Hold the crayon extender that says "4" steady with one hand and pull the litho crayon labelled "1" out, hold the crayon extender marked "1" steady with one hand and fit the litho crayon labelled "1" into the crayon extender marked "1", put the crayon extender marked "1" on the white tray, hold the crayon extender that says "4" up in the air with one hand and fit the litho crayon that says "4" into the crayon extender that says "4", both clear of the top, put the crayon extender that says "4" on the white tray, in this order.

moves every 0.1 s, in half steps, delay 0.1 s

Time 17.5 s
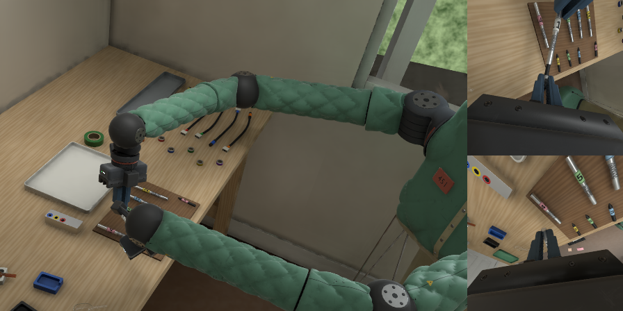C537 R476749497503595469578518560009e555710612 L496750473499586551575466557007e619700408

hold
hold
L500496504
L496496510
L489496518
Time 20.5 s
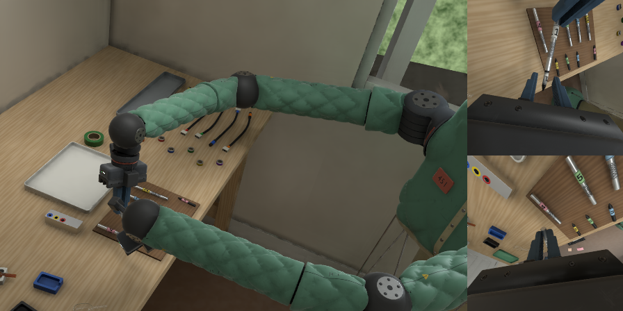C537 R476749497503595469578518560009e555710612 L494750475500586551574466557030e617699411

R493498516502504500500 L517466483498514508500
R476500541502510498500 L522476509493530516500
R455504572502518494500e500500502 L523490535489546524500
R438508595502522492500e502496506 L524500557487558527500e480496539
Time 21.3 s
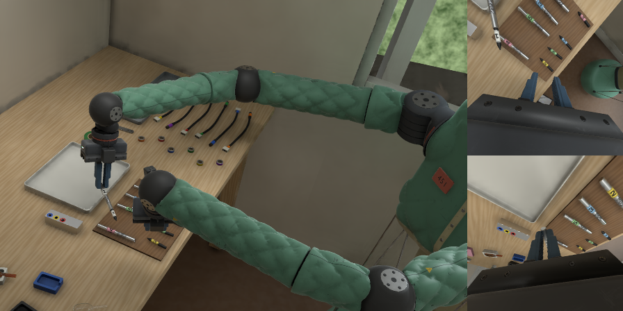C537 R458752524504596471590510543009e556708619 L501746486502592538600496505030e617694411

R431510607504526494500 L525502563487568523500e478498553
R432508605504526494500 L525502563487570521500
R431508607504526494500e482488453 L525500563487570519500
R440512596504522494500 L525502563487570515500
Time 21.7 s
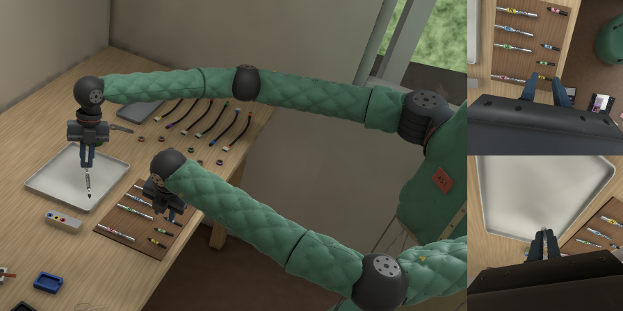C537 R444755546503596473597504525009e556707619 L506747499503596528590510457030e614692417

R453516578504518496500 L525502561487570513500
R470526551504512498500 L525502561489572514500e475500569
R487534521502506500500 L525502561490572512500e481498565
R500538504 L525500563490572510500e479498573
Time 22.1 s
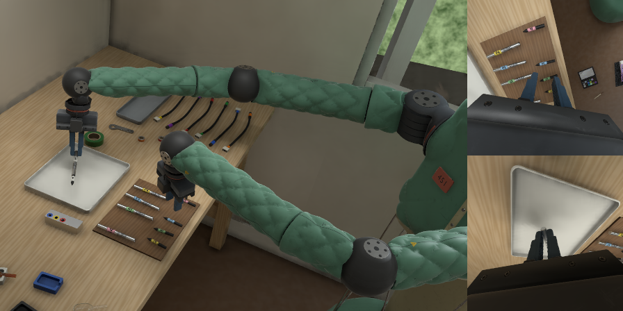C537 R434760560504597475599500514009e554705614 L510748512505598518556512418030e611691426

R506542498 L525504563488570507500e481502575
R502528498 L523498561490570506500e481500577
R504520498 L525500561490572504500e483502577
R504504498 L524508559490570502500
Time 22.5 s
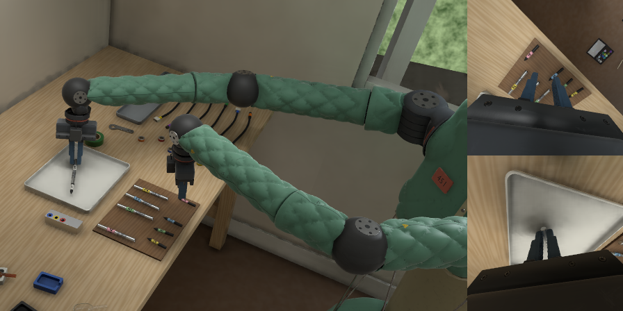C537 R434769561503597475599500514009e555709613 L515749525507600507507507400030e608688436

L524522559490568500500
R504494498 L520532549492558500500
R504496498 L515544531496538500500
L509538516498520500500
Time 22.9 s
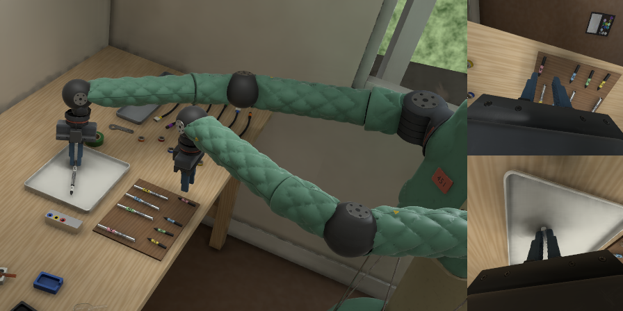C537 R434769561503597475599500514009e555710613 L519755537508600497463500407030e606689448

L504516504
R504494498 L504500500500502500500
hold
L504496500
hold
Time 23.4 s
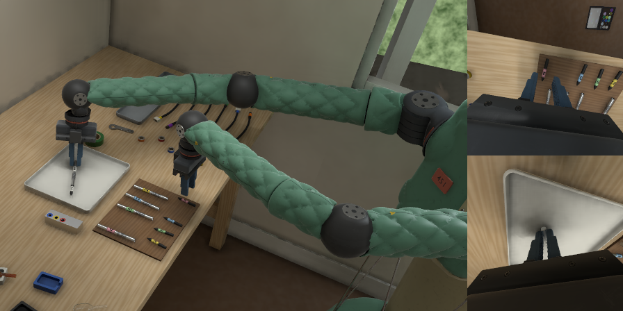C537 R434769561503597475599500514009e555710612 L519759538508600497458500409030e605692450

R504496500 L502496500
R504496500500500500520
hold
hold
hold
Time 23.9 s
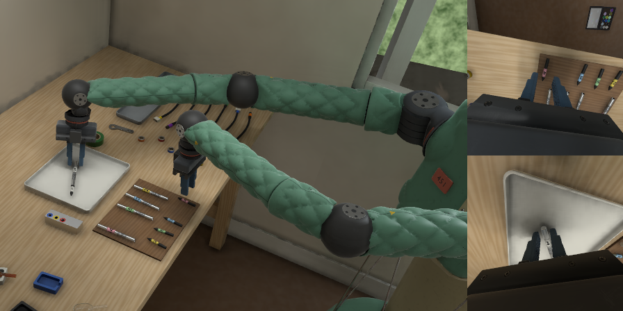C537 R434770561503597475599500514030e555710612 L519759538508600497458500409030e605692451

R504486498 L504500498e495506526
R504472498 L502504500
R504448498 L502514500
R506424496502498500500 L504528500
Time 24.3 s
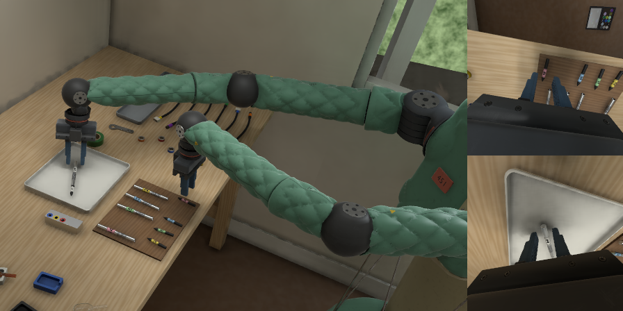C537 R434767560503597475599500514029e554709613 L519759538508600497458500409030e605691451

R515422477502484502500 L502536498
R532444445504464502500 L502538498498502500500
R550472416504444502500e484492447 L502532500
R558482396504432500500 L502520500
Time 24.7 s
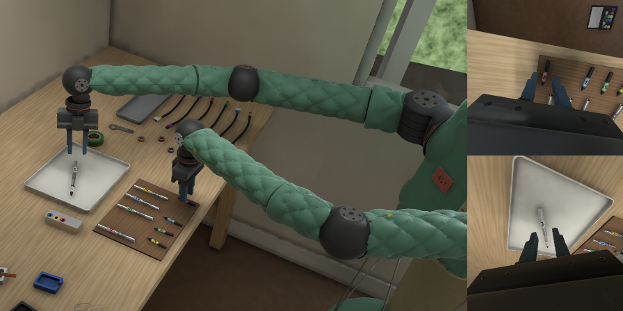C537 R437755555505597477597501526029e554704613 L519767538508600496457500409030e605696452

R563486391504426500500 L502510498
R565488387502424498500
R554490406500436496500
R537490437498456496500e487498433
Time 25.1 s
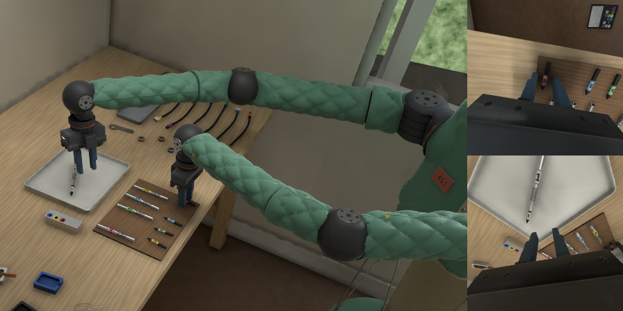C537 R449753534515598485572500570029e552703605 L519770538508600496457500410030e605698453

R521492469498476498500 L502496502
R510492488
hold
hold
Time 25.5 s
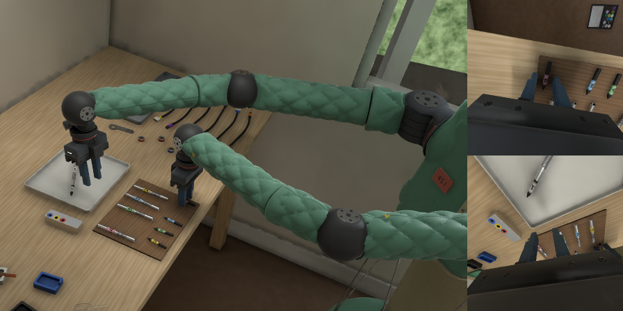C537 R453752525520597488555499584029e551703600 L519770538508600496457500410030e605698453

R504496498
L504496498
hold
hold
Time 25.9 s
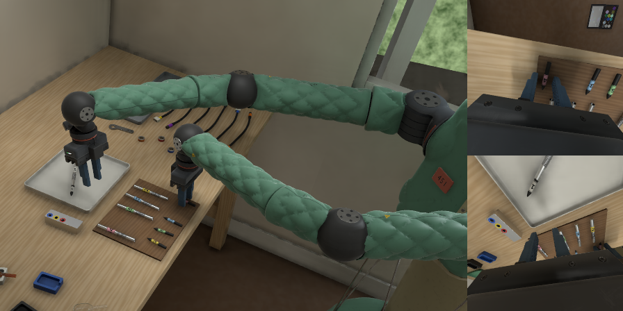C537 R453752525520597488555499584029e551703600 L519770538508600496457500410030e605698453

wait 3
R504496500 L504496500500500500470
hold
hold
L502496500
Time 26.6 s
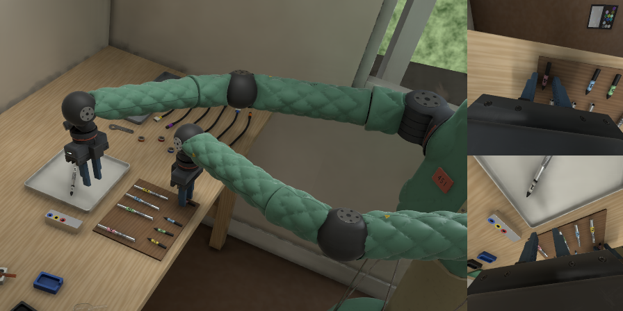C537 R454752525520597488555499584029e551703600 L519770538508600496457500410024e605698453

hold
hold
L502488498
L502470498500498502500
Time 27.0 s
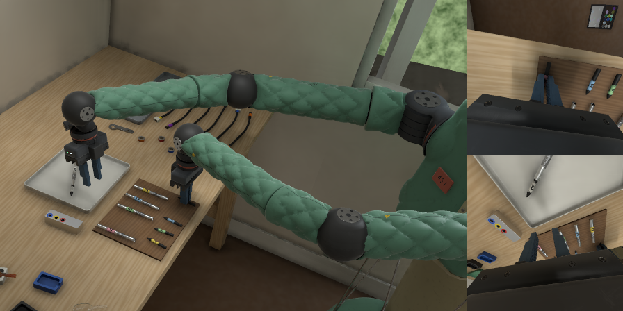C537 R454752525520597488555499584029e551703600 L519770538508600496457500410007e605698453

R506494494500498500500 L499450486500486504500e498482504
R511494486500496500500 L491440466500468506500e503476484
R524492463500490500500 L484446441502450508500e503480468
R537490433500482500500 L479462427502436508500
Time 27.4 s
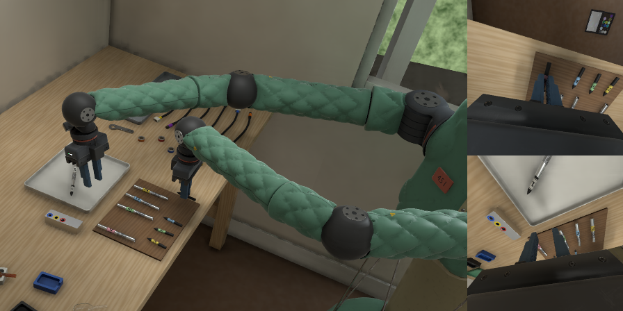C537 R455752523520597488553499585029e551703600 L517761534505600496471498404007e606692449

R548498410498476498500 L475478419502428510500
R552516404498474498500 L473484417504424510500
R543530422498478498500 L473482417504424510500e510502458
R530534449498484498500e496524446 L475480417506426510500e510498460
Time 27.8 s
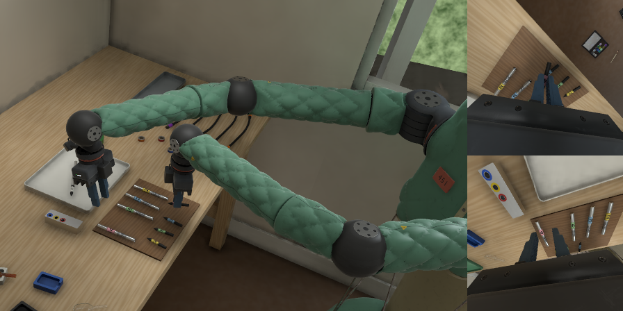C537 R464754506523597491539500592029e550704593 L511757517500600500522500403007e608690437

R517526477 L475480419506426510500e510500460
R508508492 L475480421508426508500e510506464
L475482419510424508500e510510464
L475480419510426508500
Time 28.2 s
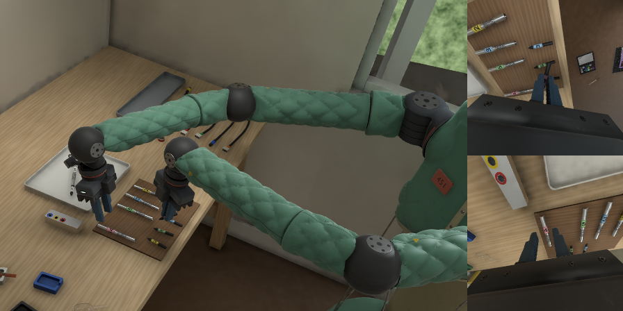C537 R466759501524597491534500594029e550708590 L506753501493600502569507428007e611687425

L474480415512424506500
R502496500 L475482419514428507500
L475482419514428507500e509508474
L475482421514430505500
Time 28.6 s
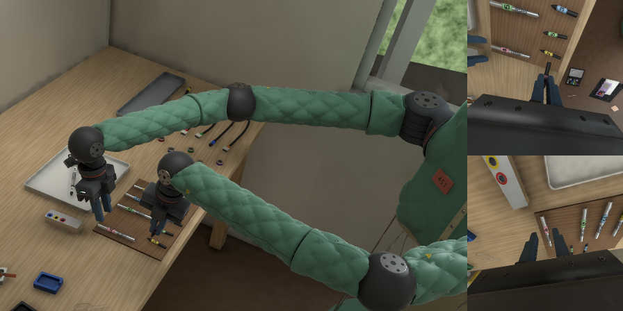C537 R466759501524597491534500594029e550708589 L500750483486599506595515474007e615687414

R504496500 L481482435512442505500
L488490455508460502500
L495492476504478502500
hold
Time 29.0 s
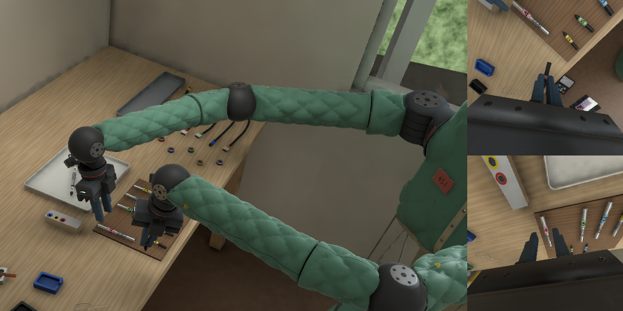C537 R466759501524597491534500594029e550707590 L496748472482598507598517511007e618687408

L502496498500498500500
hold
hold
hold
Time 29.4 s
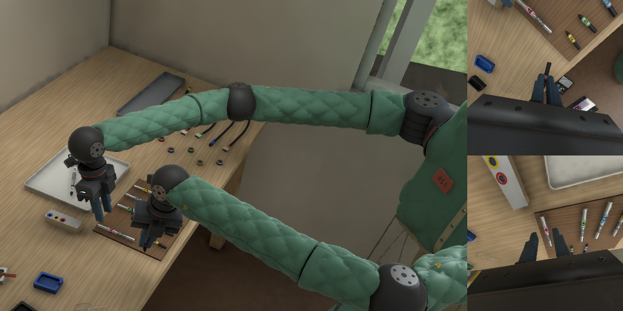C537 R466759501524597491534500594029e550707590 L496748471482598507598517513007e619687407

L504496498
hold
L504496498
L504496498
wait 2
R502504498500498500500
R502516498
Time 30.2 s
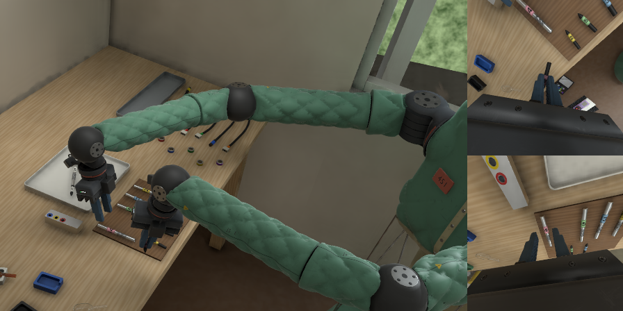C537 R466759501524597491534500594029e550707590 L496748471482598507598517513007e619687407

R502534498
R502544500
R502540500
R504528500
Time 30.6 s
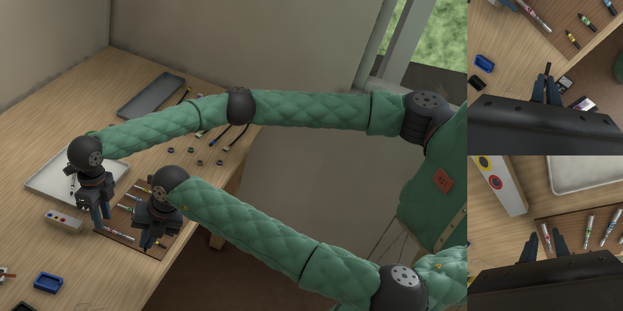C537 R466767501525597491533500594029e550710588 L496748471482598507598517513007e619687407

R504510498
hold
R502496500
hold
hold
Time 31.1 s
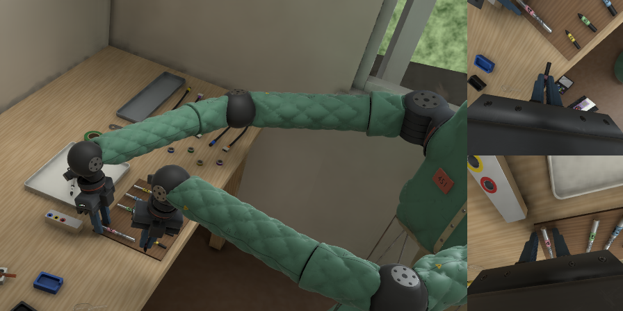C537 R466770501524597491533500594029e551712588 L496748471482598507598517513007e619687407

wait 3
R504494498
hold
R502496498
hold
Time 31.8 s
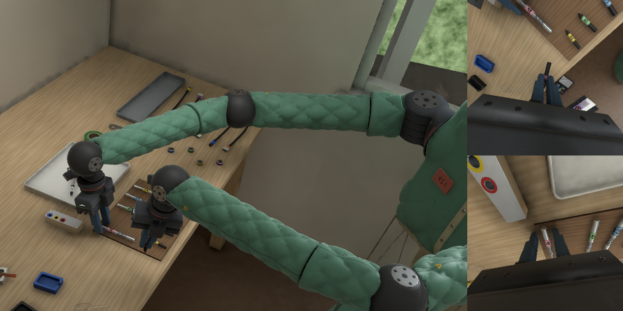C537 R466769501524597491533500594029e551712588 L496748471482598507598517513007e619687407

hold
R504496498500500500471
hold
hold
hold
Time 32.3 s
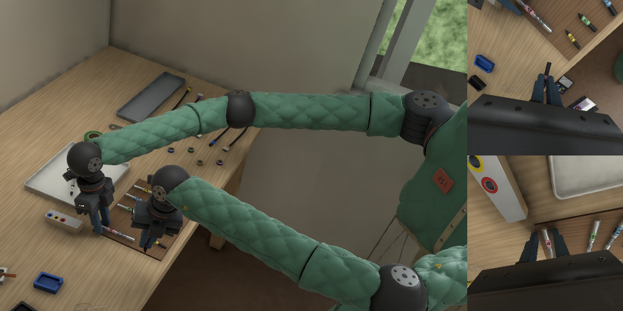C537 R466770501525597491533500594017e550712588 L496748471482598507598517513007e619687407

hold
hold
R504492500
R504474500
R506454502502506500500 L500498504
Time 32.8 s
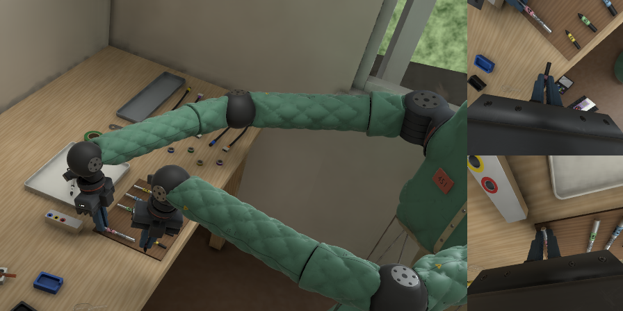C537 R466770501525597491533500594009e551712588 L496748471482598507598517513007e619687407

R518440511504524496500e496482498 L483504521
R531438523506546490500e499482522 L468512541
R541448534509562484500e504494536 L472510553500500502500
R547464536511570482500 L486502547
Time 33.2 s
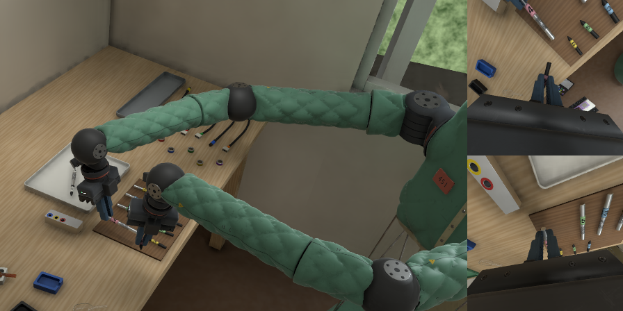C537 R469759503525596490549496587009e551708594 L492749475482598507598517513007e616688414

R551472534515574481500 L497496530
R551472534515574479500 L501494518
R549472534515574477500
R545474534515568477500e510504536
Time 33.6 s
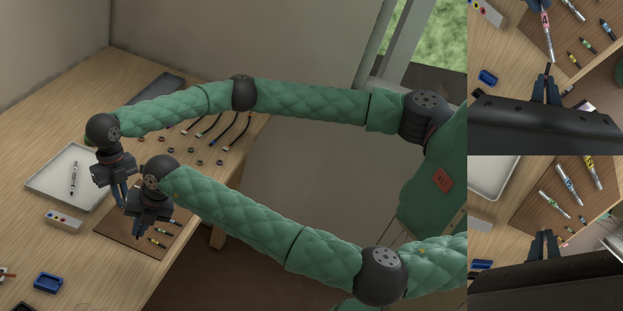C537 R478753510531594484584481551009e553709607 L490750482481598507597518513007e613689419

R535482525513550483500
R523486515508532488500
R512492507504514494500
hold
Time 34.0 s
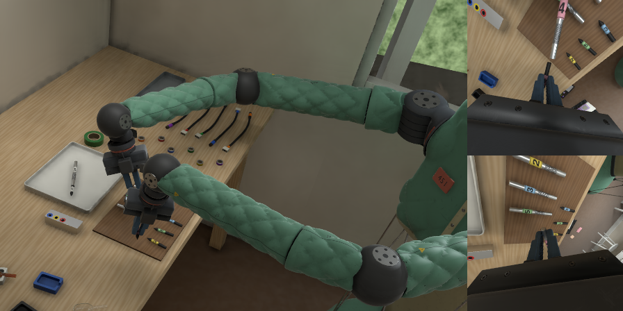C537 R485750516536591479593467515009e556709617 L490750483481598507598518513007e613689419

hold
R504496498500500500500 L502496500
hold
L504496500
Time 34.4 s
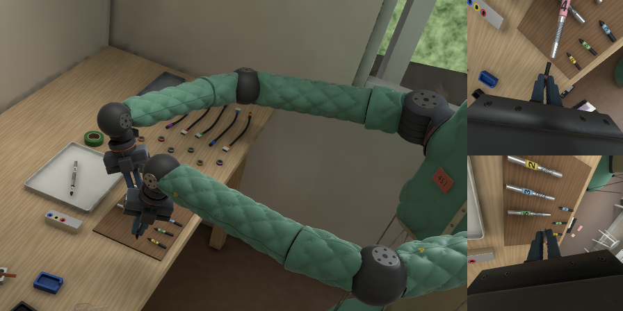C537 R485750516536591479593466513009e556709617 L489750483481598507598518513007e613689419

R502496500
L506500504504498500500
L508502508508496500500
L508502506
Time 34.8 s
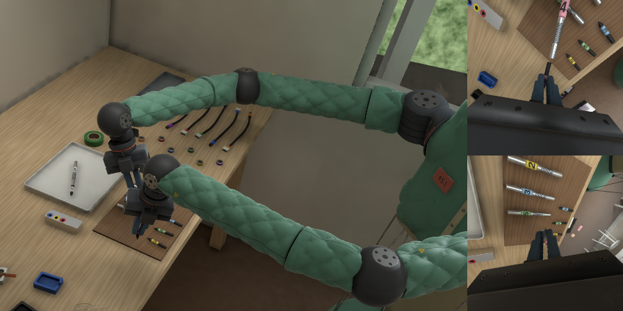C537 R485750516536591479593466513009e556709617 L490750483481598508597518514007e613689419

hold
hold
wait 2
L504496502
L502496504
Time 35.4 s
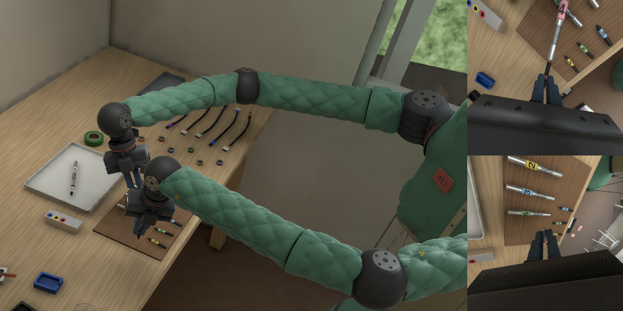C537 R485750516536591479593466513009e556709617 L490751484481598510597517515007e614690418

L502496506
L502496508
L502496510
L502496510
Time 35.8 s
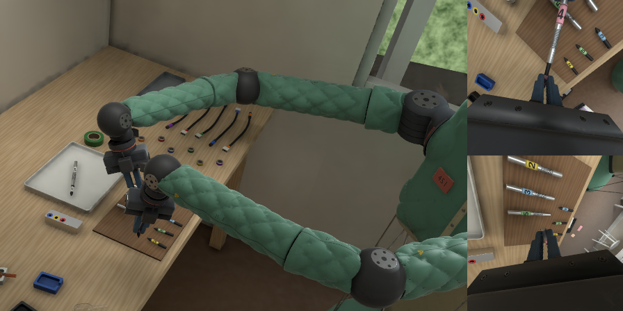C537 R485750516536591479593466513009e556709617 L490751485481598510597517515007e613690419

hold
hold
hold
L502496506
L501496514e491508534
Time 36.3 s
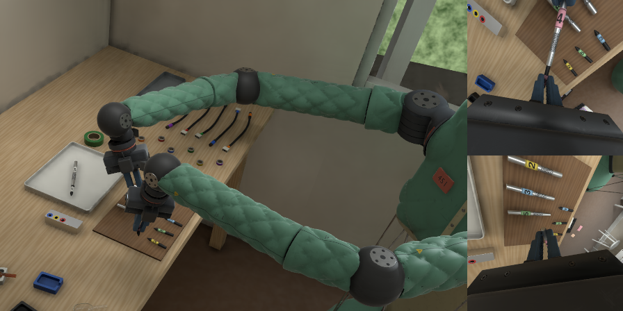C537 R485750516536591479593466513009e556709617 L490751486481598510597517515007e613691420

L501496524e488508540
L499494528e488510544
L501498526e488514542
L499494524
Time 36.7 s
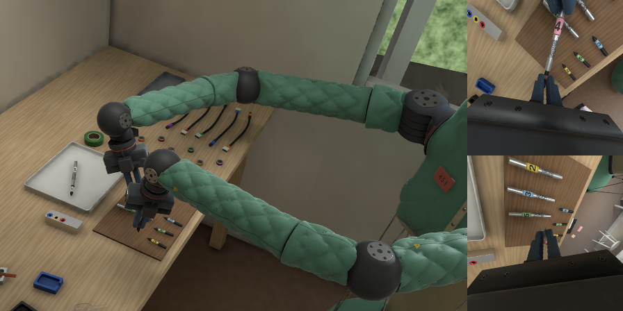C537 R485750517536591480593466513009e556708617 L489751490481598509597517516007e612690423

hold
hold
L506494504504500502500
R506496490 L506496498
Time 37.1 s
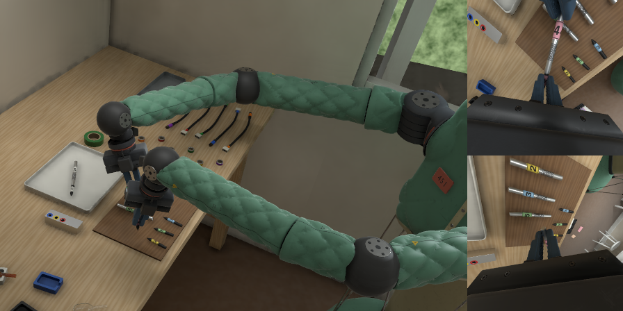C537 R485750517536591480593466513009e556709617 L489751491481598509597517516007e611689425

L506496492
L504496490
L504496492
hold
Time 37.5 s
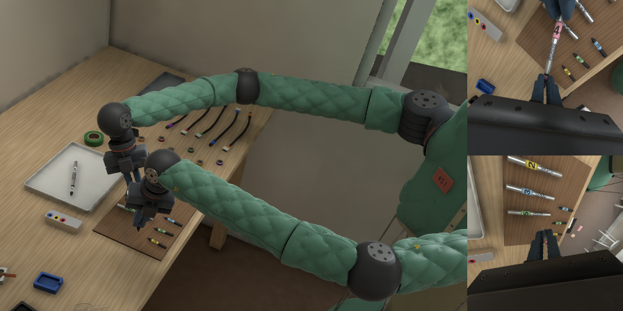C537 R485750516536591479593466513009e556709617 L489751490480597510597518516007e612690423

hold
L504496496500500500523
hold
hold
hold
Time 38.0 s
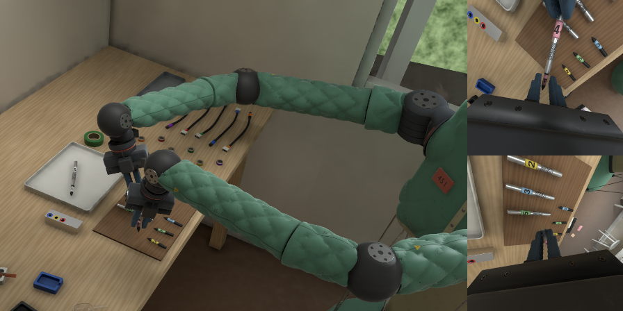C537 R485750516536591479593466513009e556709617 L489751490480598510597518516027e612690422

L504492498
L508474488
R502496502 L513450471
R493498512500502504500 L519430441e511476472
